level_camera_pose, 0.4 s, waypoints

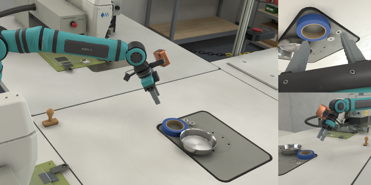R 164 776 1379, 51 86 0, 0 0 100, 58. Camera 906, 5 48 87, 99 -11 0
R541694595551586500500500600058

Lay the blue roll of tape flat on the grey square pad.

R535689595550587500500500600058
